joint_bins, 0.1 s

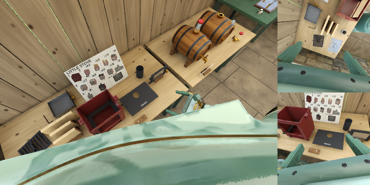R joints -30 20 5 95 105 -47 91, 284 -260 362, 65 56 -51, 71 -69 14, 110. L joints 58 67 -45 89 125 -131 8, 429 473 672, 0 0 -100, -83 -56 0, 110. Torso joints 753. Base. Head -14 64. Camera 70 -12 1010, 43 -11 -90, -25 -97 0

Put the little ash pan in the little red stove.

128 128 128 129 127 129 129 255 127 128 129 127 128 129 127 255 128 131 139 119 128 128
